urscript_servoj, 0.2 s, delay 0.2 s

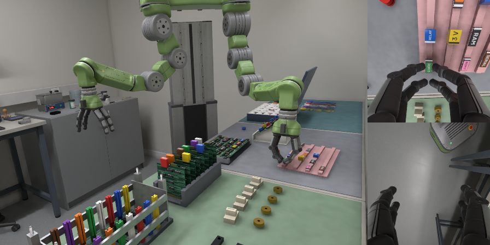R joints 65 -30 74 69 121 147 0, 228 -519 140, 0 0 -100, 57 82 0, 126, tips 18 -74 147, 18 74 147, -18 74 147, -18 -74 147. L joints -1 13 21 66 148 115 3, 572 165 35, 9 -10 -99, 77 64 0, 12, tips 18 14 146, 18 -14 146, -18 -9 145, -18 9 145. Torso joints 820. Base. Camera 1348 -353 425, -95 19 -26, 21 98 -6
servoj([1.1414, -0.5300, 1.2880, 1.1967, 2.1084, 2.5601, 0.0054]) # right
rq_move(0) # right
set_thumb([0.018, -0.074, 0.147]) # right
set_index([0.018, 0.074, 0.147]) # right
set_middle([-0.018, 0.074, 0.147]) # right
set_ring([-0.018, -0.074, 0.147]) # right
servoj([-0.0124, 0.2186, 0.3705, 1.1476, 2.5774, 2.0121, 0.0470]) # left
rq_move(231) # left
set_thumb([0.018, 0.014, 0.146]) # left
set_index([0.018, -0.014, 0.146]) # left
set_middle([-0.018, -0.009, 0.145]) # left
set_ring([-0.018, 0.009, 0.145]) # left
set_torso([0.820])
set_base([0.000, 0.000, 0.0000])

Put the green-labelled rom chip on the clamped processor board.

servoj([1.1427, -0.5304, 1.2879, 1.1970, 2.1091, 2.5598, 0.0046]) # right
servoj([-0.1254, 0.0300, 0.5297, 1.3446, 2.4268, 2.2580, 0.0489]) # left
rq_move(255) # left
set_thumb([0.018, 0.010, 0.145]) # left
set_index([0.018, -0.009, 0.144]) # left
set_middle([-0.018, -0.008, 0.145]) # left
set_ring([-0.018, 0.008, 0.145]) # left
set_base([0.000, 0.000, 0.0001])
